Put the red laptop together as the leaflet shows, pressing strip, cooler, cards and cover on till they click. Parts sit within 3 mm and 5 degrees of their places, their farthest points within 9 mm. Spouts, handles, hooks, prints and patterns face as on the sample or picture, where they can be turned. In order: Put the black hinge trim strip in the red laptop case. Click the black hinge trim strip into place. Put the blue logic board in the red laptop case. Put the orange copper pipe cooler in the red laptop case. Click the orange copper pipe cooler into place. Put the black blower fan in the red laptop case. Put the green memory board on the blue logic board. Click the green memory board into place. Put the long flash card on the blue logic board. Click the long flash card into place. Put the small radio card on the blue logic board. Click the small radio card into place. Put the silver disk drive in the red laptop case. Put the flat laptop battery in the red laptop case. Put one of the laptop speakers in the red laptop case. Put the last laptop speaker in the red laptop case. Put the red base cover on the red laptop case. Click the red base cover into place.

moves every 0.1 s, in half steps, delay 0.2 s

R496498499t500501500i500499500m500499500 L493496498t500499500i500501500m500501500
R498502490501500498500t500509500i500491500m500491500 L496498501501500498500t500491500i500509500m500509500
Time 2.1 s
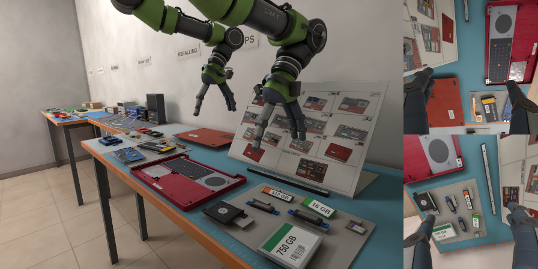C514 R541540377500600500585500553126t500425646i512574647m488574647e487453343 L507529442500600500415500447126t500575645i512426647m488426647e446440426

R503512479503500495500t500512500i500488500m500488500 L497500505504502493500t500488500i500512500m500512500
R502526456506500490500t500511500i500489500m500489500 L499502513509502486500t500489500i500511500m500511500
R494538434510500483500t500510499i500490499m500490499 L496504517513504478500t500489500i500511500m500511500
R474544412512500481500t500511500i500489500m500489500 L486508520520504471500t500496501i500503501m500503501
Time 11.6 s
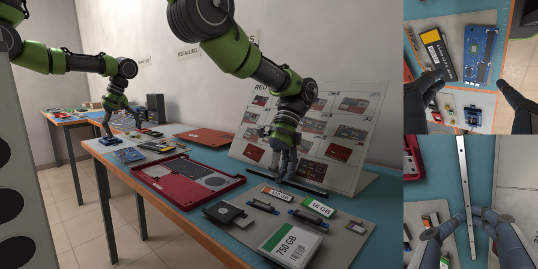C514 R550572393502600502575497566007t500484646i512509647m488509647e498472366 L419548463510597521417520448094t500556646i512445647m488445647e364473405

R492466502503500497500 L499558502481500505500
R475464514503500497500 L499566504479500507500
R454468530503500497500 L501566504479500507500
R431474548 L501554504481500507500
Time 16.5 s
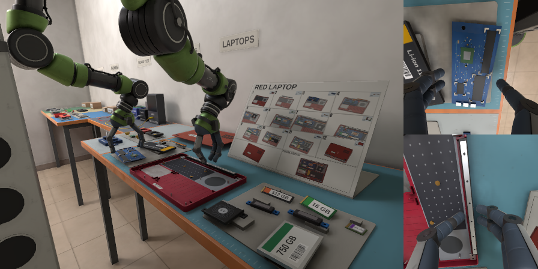C514 R498568424503600503577496564020t500481645i512518647m488518647e472479360 L419565464503600502416503446094t500556646i512445647m488445647e377478413

hold
hold
hold
hold
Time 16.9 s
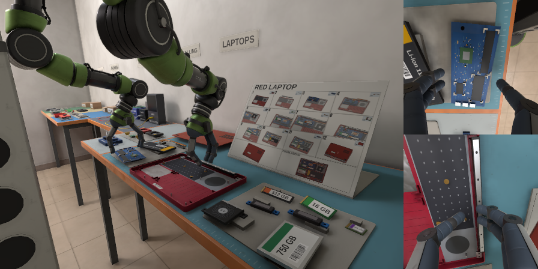C514 R496567422508599507576490564020t500481645i512518647m488518647e470480357 L419565464503600502416504446094t500556646i512445647m488445647e377478413

hold
hold
R498500499
R500506500
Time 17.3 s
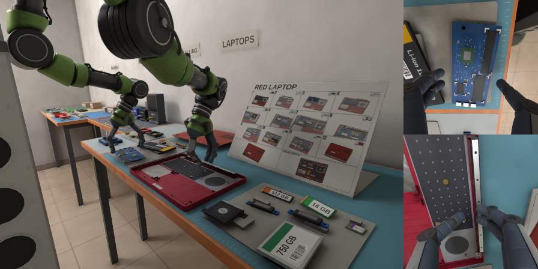C514 R496567422508599507576490564020t500481645i512518647m488518647e470480357 L419565464503600502416503446094t500556646i512445647m488445647e378478413

R500512500
R500516498
R497518497
R496520493
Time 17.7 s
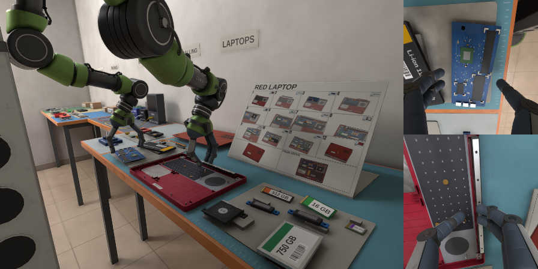C514 R496568422508599507576490564020t500481645i512518647m488518647e470480357 L419565464503600502416504446094t500556646i512445647m488445647e378478413

R494526491
R493530489
R493534489
Ri500501502m500501502
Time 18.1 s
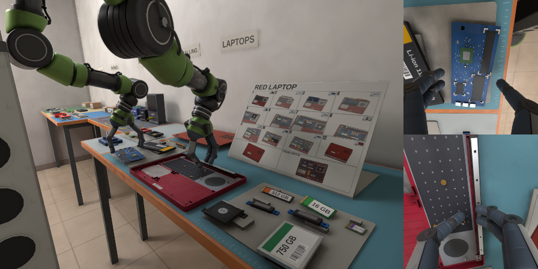C514 R496569423509599508576488564019t500481645i512517645m488517645e470480357 L419565464503600502416504446094t500556646i512445647m488445647e378478413

hold
Ri500502503m500502503
hold
Ri500503504m500502504
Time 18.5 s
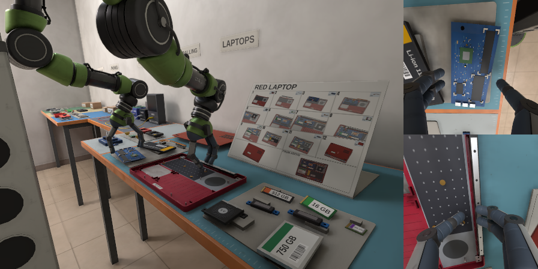C514 R496569423510599509576486563019t500481645i512517645m488517645e470480357 L419565464503600502416504446094t500556646i512445647m488445647e378478414

Rm500503504
R494524491
R496514493i500503504m500503504
R497502495i500503504m500503504
R499486496
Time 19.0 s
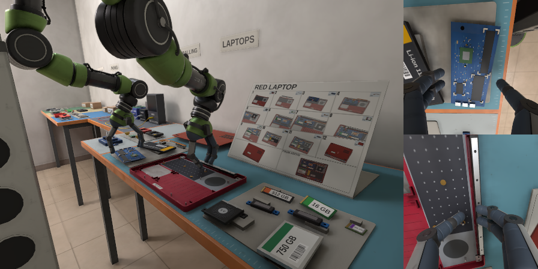C514 R496569422510599509576486563020t500481645i512518646m488518646e470480357 L419565464503600502416504446094t500556646i512445647m488445647e378478413

R500480500
hold
Ri500498498m500498498
hold
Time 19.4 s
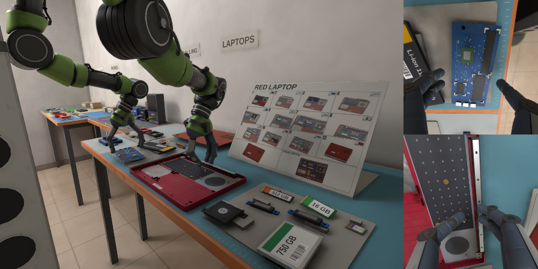C514 R496567422508599507576489564023t500481645i512521649m488521649e470480356 L419565464503600502416504446094t500556646i512445647m488445647e377478413

Ri500498498m500498498
hold
Ri500500499 L500502498
L500506498497500503500
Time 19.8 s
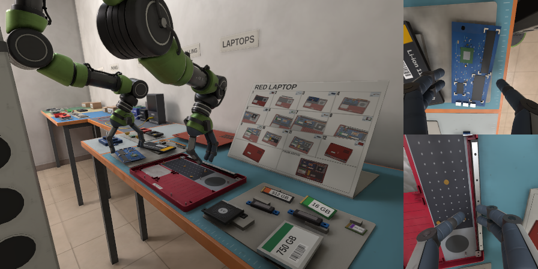C514 R496566422508599507576490564020t500481645i512518647m488518647e470480357 L419565464503600502416504446094t500556646i512445647m488445647e377478413

L501514498495500505500
L501526498
L501534498
L500532498
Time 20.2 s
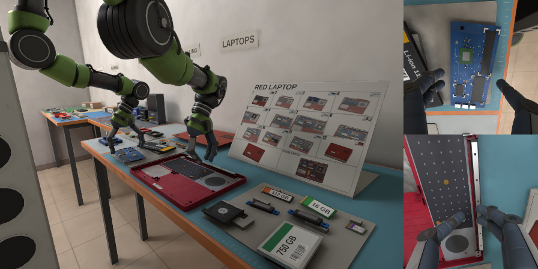C514 R496566422508599507576490564020t500481645i512518646m488518647e470480357 L419567464501600500416501446094t500556646i512445647m488445647e379478415

L498522499
hold
L500504498
hold
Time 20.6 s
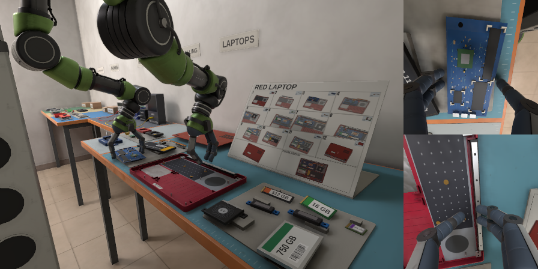C514 R496566422508599507576490564020t500481645i512518646m488518647e470480357 L419571464501600500416500446094t500556646i512445647m488445646e380479417

hold
Lt500496500i500505500m500505500
Lt500489500i500513500m500513500
Lt500489500
Lt500499500i500503501m500503501
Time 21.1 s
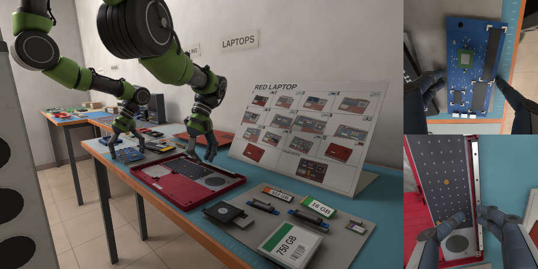C514 R496566422508599507576490564020t500481645i512518646m488518647e470480357 L419571464501600500416501446091t500554646i512446646m488446646e380479416

Lt500495500i500504501m500504501
Lt500489500i500508501m500508501
Lt500487500i500509500m500510500
Lt500486499i500513500m500513500
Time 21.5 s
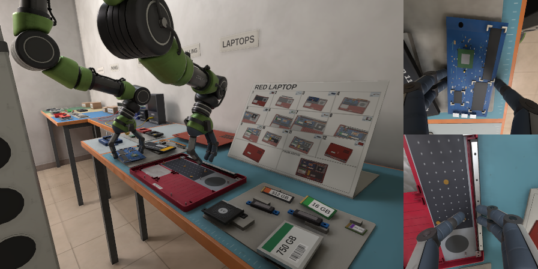C514 R496566422508599507576490564020t500481645i512518646m488518647e470480357 L419571464501600500416501446082t500550646i512451647m488451646e380479416

hold
Li500514500m500514500
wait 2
R500490498502500500500t500492500i500508500m500508500 L497494497
R499482496501498498500t500483500i500517500m500517500 L497484497500500500500
R501478485501496498500t500476500i500524500m500524500 L499470496503500497500
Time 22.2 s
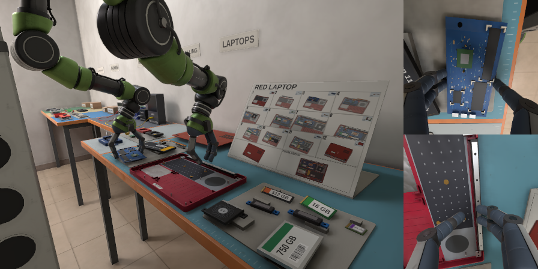C514 R496566422508599507576490564020t500481645i512518646m488518647e470480357 L419571464501600501416502446080t500548645i512451647m488451646e380479416

R502478475501490498500t500481500i500519500m500519499 L506462492505500495500
R505484453501484498500m500512499 L525460477506496492500
R507490437501476496500 L550464461506494492500
R512496415501468496500 L577474442506490492500
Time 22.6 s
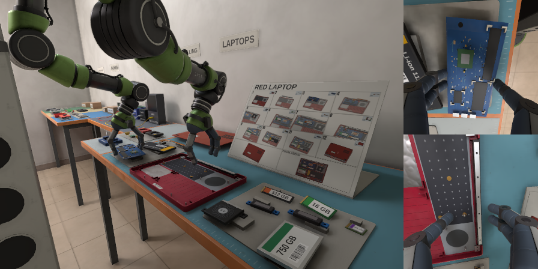C514 R497563419509599508573488567068t500456646i512542647m488542647e468480352 L421566463504600503416505446080t500549645i512452647m488452647e377478414

R516498397499462494500 L598484429505486495500
R518500387497458495500 L613492421501484498500
R517502385493456498500 L618498418498484500500
R518504387489456498500 L620500417495484505500
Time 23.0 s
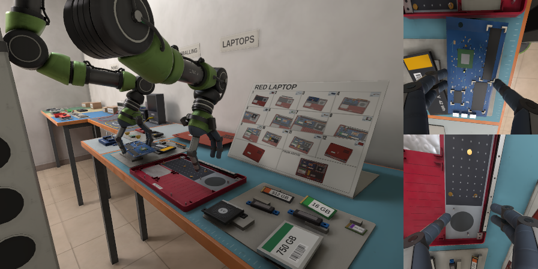C514 R499562403509599510557486581071t500455646i512543647m488544646e461480341 L436563452506600507421509440080t500549645i512452647m488452647e374478420

R518504389488456501500 L622502417494484508500
R518504389486456501500 L623504421492484510500
R516506389486458503500 L621508423492484510500
R516506389486458503500 L611510430494484510500
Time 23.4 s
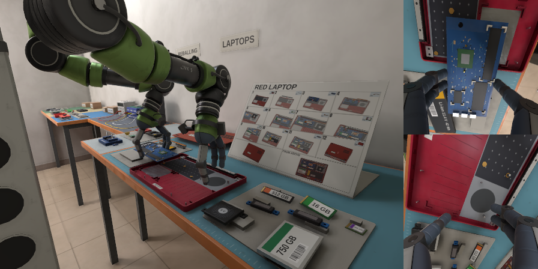C514 R502563386507600507537491592071t500455646i512543647m488544646e456479334 L453563440502600506425505434080t500549645i512452647m488452647e384480427

R517504391488458503500 L596512440494486508500
R515500400488460503500 L573512453495490505500
R512500413490466502500 L552512469497494503500
R509498434492474502500 L529508483
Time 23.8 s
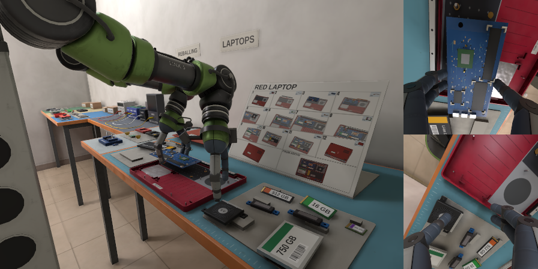C514 R505564365503600501510499599072t500455646i512543647m488544646e445477329 L473566428495600502432498427080t500549645i512452647m488452647e407479431

R505498453494482501500 L512502491498498500500
R502498473496488501500 L501500498t500486500i500512500m500512500
R501498487498494499500
hold
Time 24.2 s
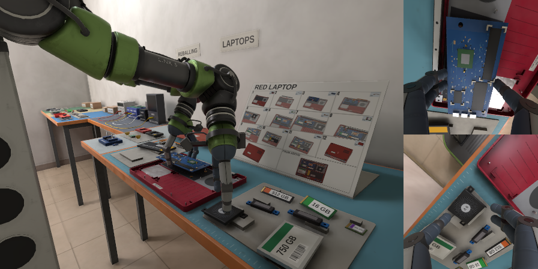C514 R507563356501600498498502600072t500455646i512543647m488544646e441476329 L477567426494600501433497426080t500549645i512452647m488452647e412478431

hold
R498500500
hold
L498504500
L498514500502500500500
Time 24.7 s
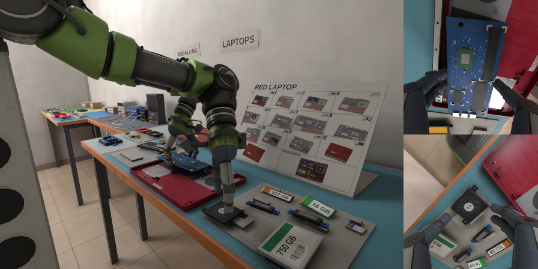C514 R507563355502600497496503600072t500455646i512543647m488544646e440475329 L477567426494600501433497426080t500549645i512452647m488452647e413478432

L499518502
L498516500
L498510500
L498508499
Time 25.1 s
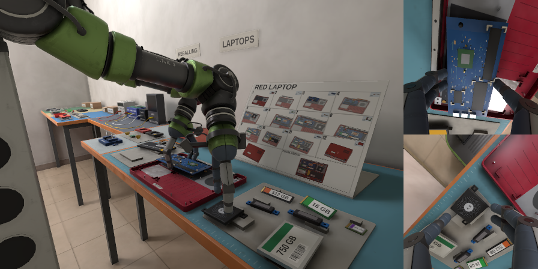C514 R507563355502600497496503600072t500455646i512543647m488544646e440475329 L477569426494600502433498426080t500549645i512452647m488452647e413478432

hold
L498502499
hold
hold
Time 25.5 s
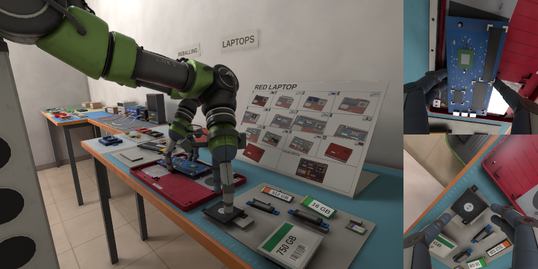C514 R507563355502600497496503600072t500455646i512543647m488544646e440475329 L477571426494600502433498426080t500549645i512452647m488452647e414478432

L498500500t500489500i500508500m500509500
Lt500496500i500503500m500503500
Lt500501500i500499500m500499500
Lt500502500i500498500m500498500
Lt500502500i500498500m500498500
Li500498500
L494500501501500498500
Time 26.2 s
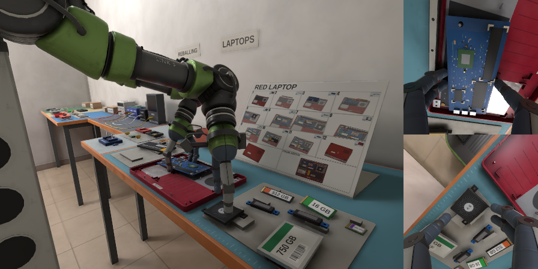C514 R507563355502600497496503600072t500455646i512543647m488544646e440475329 L477571426495600502433498426084t500551645i512451647m488450647e414478432

L477496516506500490500i500498500
L454492532514502480500
L437490544518502473500i500499500
L433488547520502471500
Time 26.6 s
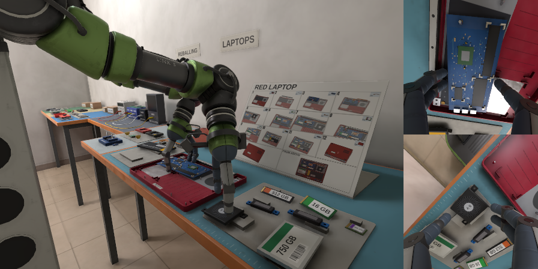C514 R507563355502600497496503600072t500455646i512543647m488544646e440476329 L476570427498600504433501426085t500552645i512449647m488450647e412479432

L453490542513500478500
L478494536
L500498533
L508500533502500500500
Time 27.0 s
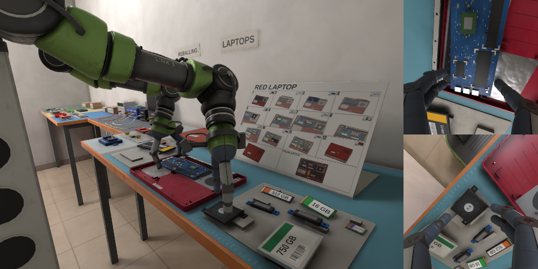C514 R507563355502600497496503600072t500455646i512543647m488544646e440475329 L466569435512598513434518427086t500552645i512449647m488450647e392481430

L511500528
L508500525
L504498516
hold
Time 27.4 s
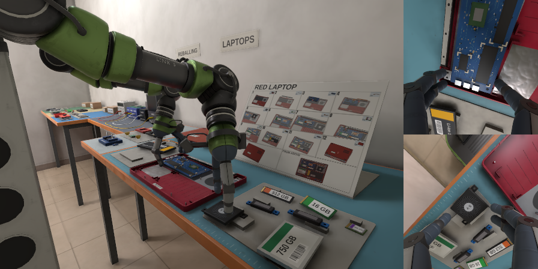C514 R507563355502600497496503600072t500455646i512543647m488544646e440475329 L468569441513598514434519427086t500552645i512449647m488450647e392481430

hold
hold
L498498499
L495494497499500502500
L495492497492500508500
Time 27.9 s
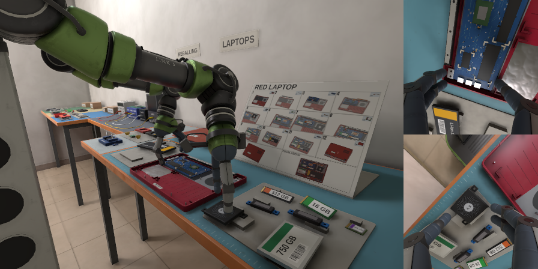C514 R507563355502600497496503600072t500455646i512543647m488544646e440476329 L468569442513598514434519427086t500552645i512449647m488450647e393481430

L498490499485500514500
L500492500480500519500
L500492502478500520500
L500494502485500514500
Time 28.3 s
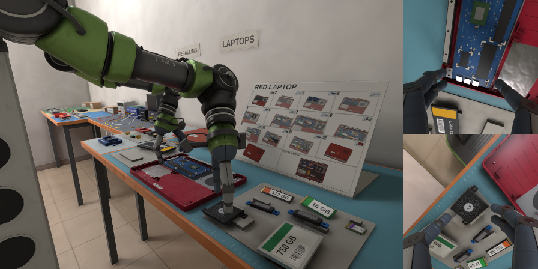C514 R507563355502600497496503600072t500455646i512543647m488544646e440476329 L467567442508599509433512426086t500552645i512449647m488450647e395481430

hold
L498498499497500503500
hold
hold
